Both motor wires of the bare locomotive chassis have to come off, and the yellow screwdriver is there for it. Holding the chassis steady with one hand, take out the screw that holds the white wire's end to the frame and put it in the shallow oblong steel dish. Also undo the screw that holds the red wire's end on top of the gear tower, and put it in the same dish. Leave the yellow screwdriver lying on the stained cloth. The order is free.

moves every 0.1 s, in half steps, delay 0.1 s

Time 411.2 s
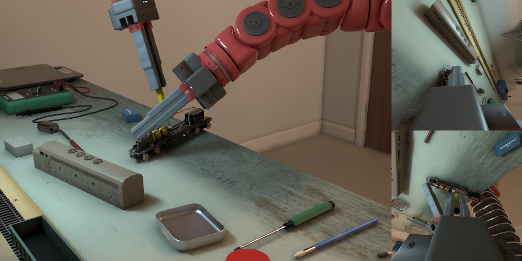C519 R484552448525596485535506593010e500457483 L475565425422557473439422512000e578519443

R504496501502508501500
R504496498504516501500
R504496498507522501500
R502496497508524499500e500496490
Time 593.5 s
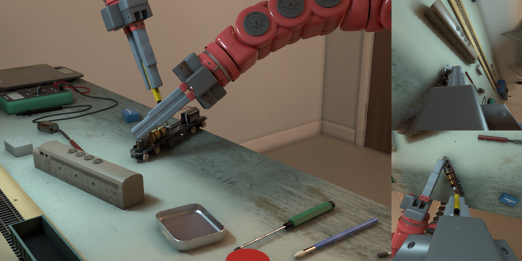C519 R482552448529595486451527583010e500468485 L475565426422557473439422512000e578519444

R503498500496490502500
R502498501
hold
hold
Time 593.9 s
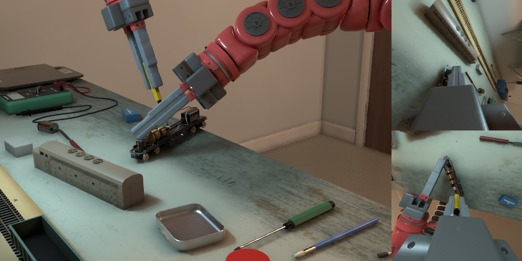C519 R482552449529595486447528580010e501468485 L475565426422557473439422512000e578519444

hold
R506502499
R507504498
R507504498
hold
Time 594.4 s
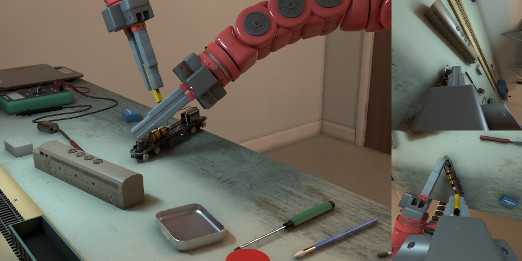C519 R483553448529595485447528580010e501468485 L475565426422557473439422512000e578519444

hold
hold
hold
R506500499
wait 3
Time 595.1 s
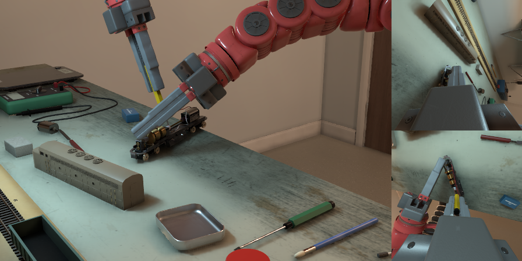C519 R483553448528595485447528580010e501468485 L475565426422557473439422512000e578519444

hold
hold
hold
hold
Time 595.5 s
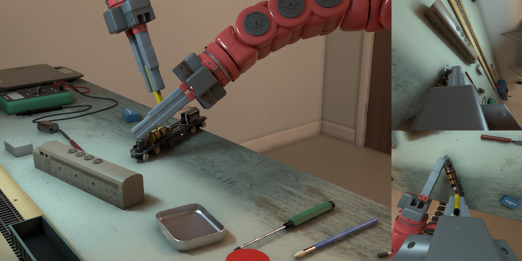C519 R483553448528595485447528580010e501468485 L475565426422557473439422512000e578519444

hold
hold
R503500500
hold
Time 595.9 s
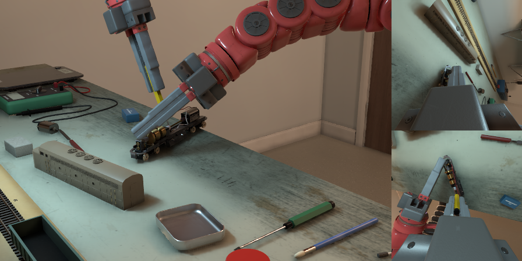C519 R483553448528595485447528580010e501468485 L475565426422557473439422512000e578519444

hold
R504500498499492502500
R504500498496484502500
R504500498495480503500
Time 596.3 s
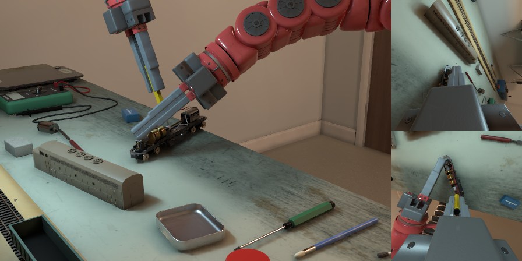C519 R483553448529595486446528579010e501469485 L475565426422557473439422512000e578519444

R504500498495478503500
R504500498495484503500
hold
hold
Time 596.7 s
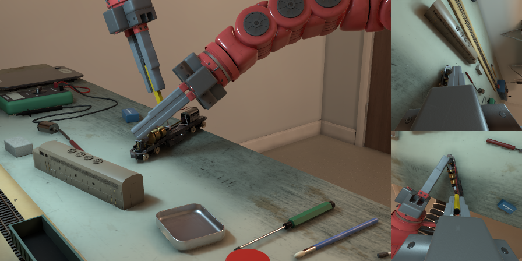C519 R483553448528595486437529572010e501468484 L475565426422557473439422512000e578519444

hold
hold
R503500500497492500500
R504500498496486502500
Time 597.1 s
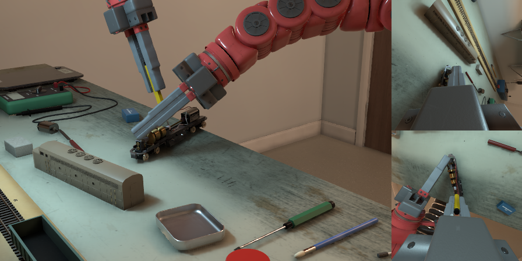C519 R483553448528595486436530571010e501469485 L475565426422557473439422512000e578519444

R504500498495480503500
R504500498495478503500
R506500499495484503500
R504500498496490502500
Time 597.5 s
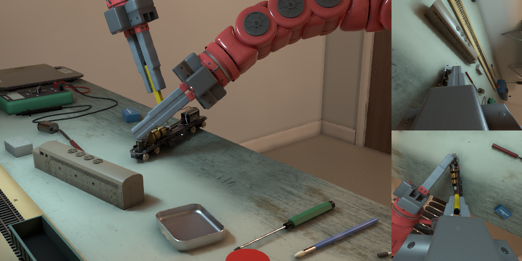C519 R483553448528595486429531563010e501469484 L475565426422557473439422512000e578519444

hold
hold
R504500498
hold
R504500498500496500500
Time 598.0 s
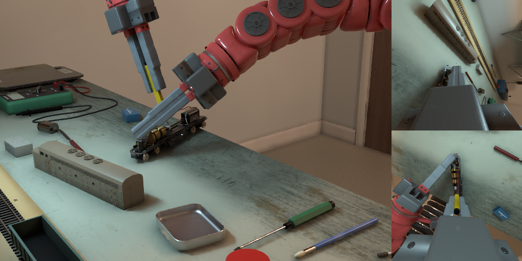C519 R483553448528595486427531561010e501469485 L475565426422557473439422512000e578519444

R504500498497490500500
R506500499495482503500
R506500499492478504500
R504500498493480502500
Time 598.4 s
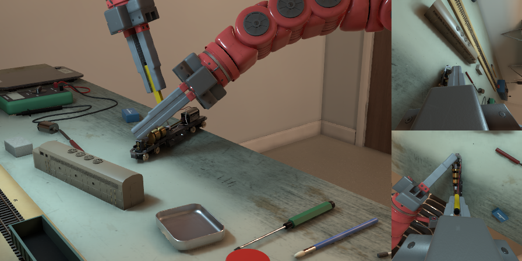C519 R483553448528595486423531556010e501469485 L475565426422557473439422512000e578519444

hold
hold
hold
hold
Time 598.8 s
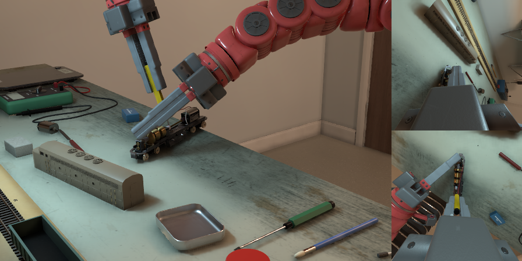C519 R483553448529595486419532549010e501469485 L475565426422557473439422512000e578519444

R504500498498492503500
R503500500495486503500
R504500498495480503500
R503500500493478502500
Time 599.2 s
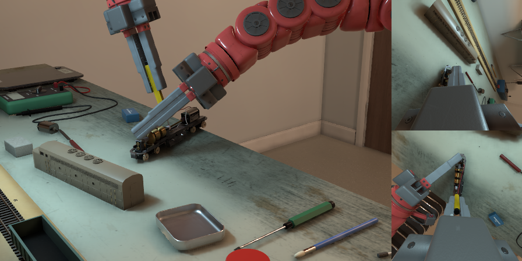C519 R483553448528595486417532545010e501469485 L475565426422557473439422512000e578519444

hold
R503500500496490502500
R503500500499496502500
hold
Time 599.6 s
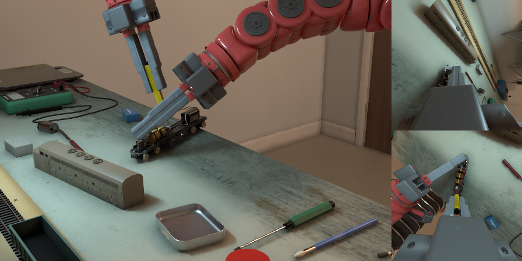C519 R483553448529595486413532537010e501469485 L475565426422557473439422512000e578519444

hold
R504500498499492502500
R503500500496486502500
R504500498495480503500
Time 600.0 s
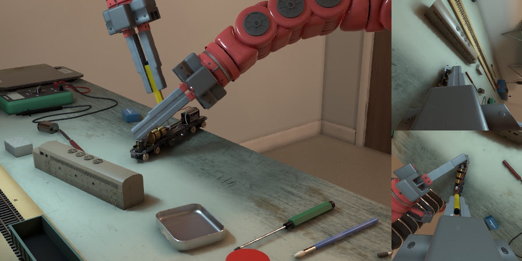C519 R483553448529595486412532535010e501469485 L475565426422557473439422512000e578519444

R502500497495478503500
R503500500495484503500
hold
hold
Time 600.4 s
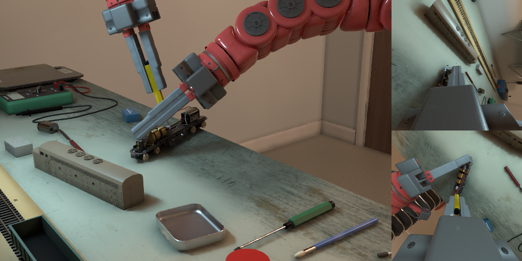C519 R483553448528595486408531525010e501469484 L475565426422557473439422512000e578519444

R501500498500498500500
hold
R502500497
hold
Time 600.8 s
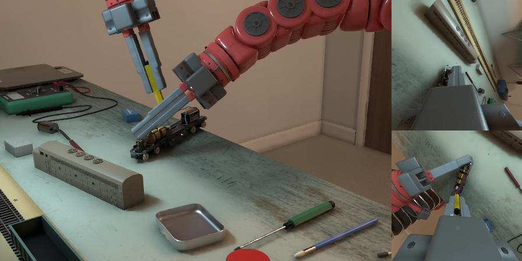C519 R483553448529595486408532524010e501469485 L475565426422557473439422512000e578519444

R504500498499496502500
R503500500496490502500
R504500498495482503500
R504500498493478505500
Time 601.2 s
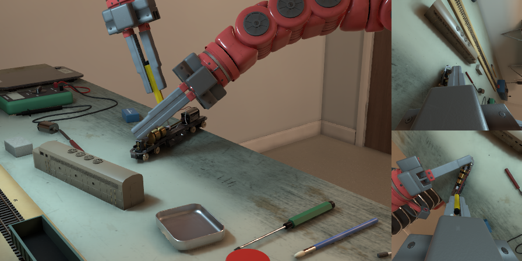C519 R483553448529595486407531521010e501469485 L475565426422557473439422512000e578519444

R502500497495480503500
hold
hold
hold
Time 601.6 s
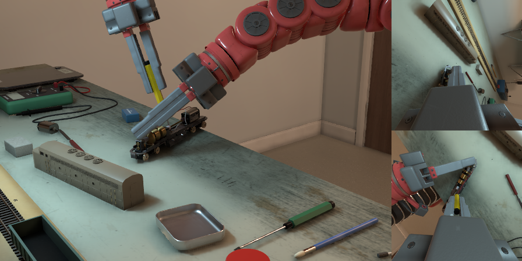C519 R483553448529595486405530511010e501469484 L475565426422557473439422512000e578519444

hold
R503500500496492502500
R504500498495484503500
R503500500492480504500
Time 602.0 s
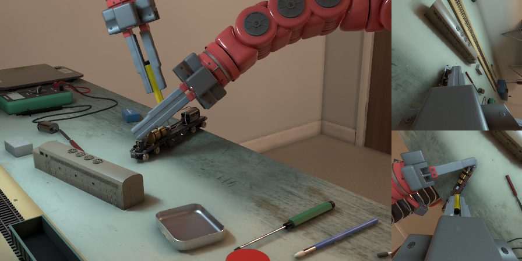C519 R483553448529595486405530508010e501469484 L475565426422557473439422512000e578519444

R501500498493478502500
hold
hold
R501500498499496502500
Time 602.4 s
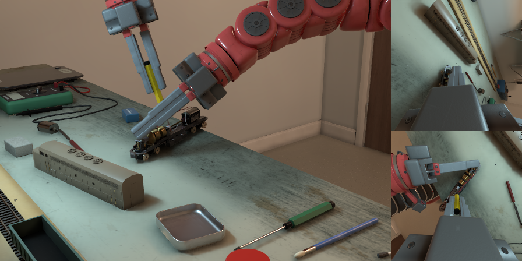C519 R483553448529595486404529497010e501469484 L475565426422557473439422512000e578519444

hold
hold
hold
hold
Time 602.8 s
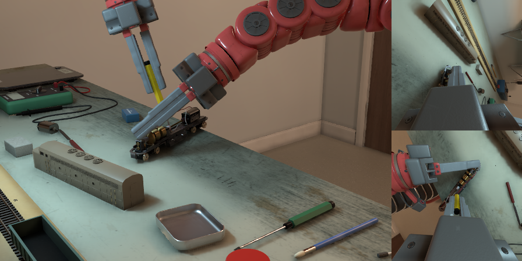C519 R483553448529595486404529496010e501469484 L475565426422557473439422512000e578519444

hold
hold
hold
R504500498498494503500
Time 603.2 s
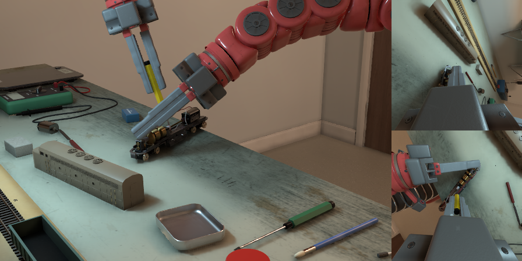C519 R483553448529595486404529496010e501469484 L475565426422557473439422512000e578519444

R501500498495486503500
R502500497493480505500
R502500497493478505500
R501500498495484503500
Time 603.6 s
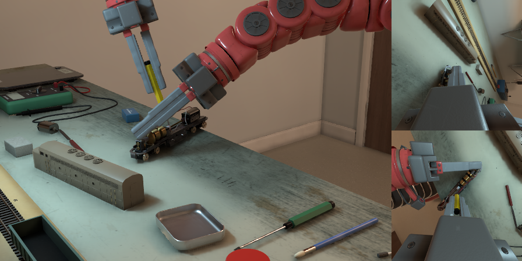C519 R483553448529595486405527488010e501469485 L475565426422557473439422512000e578519444

hold
hold
hold
hold
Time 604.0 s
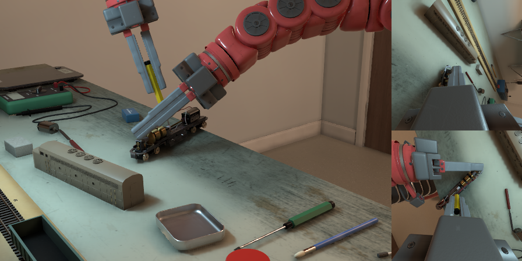C519 R483553448529595486405526483010e501469485 L475565426422557473439422512000e578519444

hold
hold
hold
hold
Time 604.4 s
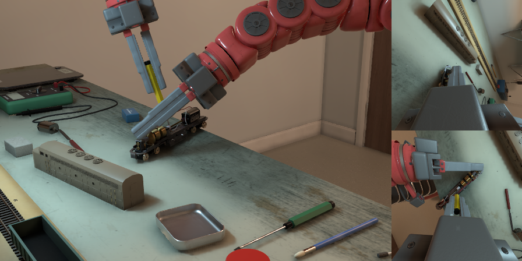C519 R483553448529595486405526483010e501469485 L475565426422557473439422512000e578519444

hold
hold
hold
hold
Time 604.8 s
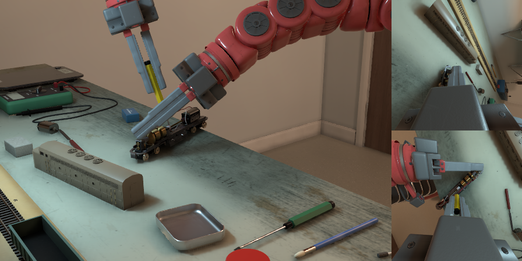C519 R483553448529595486405526483010e501469485 L475565426422557473439422512000e578519444

hold
hold
hold
hold
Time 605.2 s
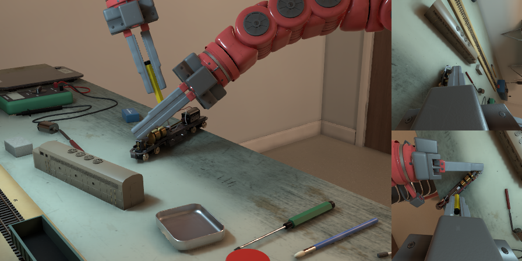C519 R483553448529595486405526483010e501469485 L475565426422557473439422512000e578519444

hold
hold
hold
hold
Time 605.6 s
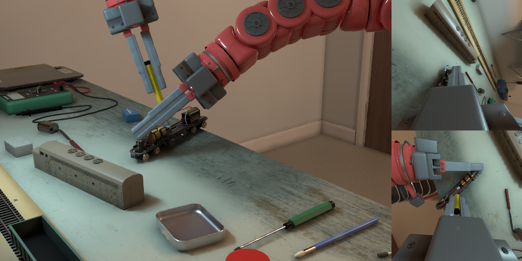C519 R483553448529595486405526483010e501469485 L475565426422557473439422512000e578519444

hold
hold
hold
hold
